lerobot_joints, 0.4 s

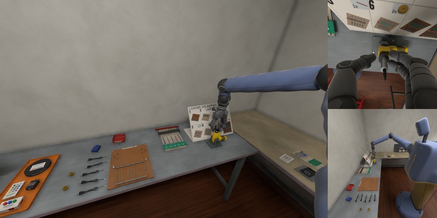R joints 125 57 -143 87 -69 19 -158, 768 -639 954, 0 -1 -100, 5 -100 1, 34, tips 0 -29 177, 15 27 178, -15 28 178. Torso joints 678. Base. Head -16 27. Camera 145 -34 1523, 86 -24 -46, -27 -96 0
{"j1.pos": 125.0, "j2.pos": 56.9, "j3.pos": -142.6, "j4.pos": 86.9, "j5.pos": -68.7, "j6.pos": 18.6, "j7.pos": -158.0, "grip.pos": 22, "thumb_x.pos": 0.0, "thumb_y.pos": -28.5, "thumb_z.pos": 176.8, "index_x.pos": 15.2, "index_y.pos": 27.4, "index_z.pos": 178.3, "middle_x.pos": -15.2, "middle_y.pos": 27.8, "middle_z.pos": 178.3, "t1.pos": 678.1, "forward.pos": 0.0, "left.pos": 0.0, "turn_left.pos": 0.0, "pan.pos": -15.8, "tilt.pos": 26.9}

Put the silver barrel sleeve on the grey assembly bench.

{"j1.pos": 125.8, "j2.pos": 62.5, "j3.pos": -136.6, "j4.pos": 94.7, "j5.pos": -70.1, "j6.pos": 4.9, "j7.pos": -156.0, "grip.pos": 18, "thumb_x.pos": 0.0, "thumb_y.pos": -25.4, "thumb_z.pos": 177.3, "index_x.pos": 15.2, "index_y.pos": 25.2, "index_z.pos": 177.7, "middle_x.pos": -15.2, "middle_y.pos": 23.7, "middle_z.pos": 177.1, "t1.pos": 676.6, "forward.pos": 0.0, "left.pos": 0.0, "turn_left.pos": 0.0, "pan.pos": -15.9, "tilt.pos": 26.8}
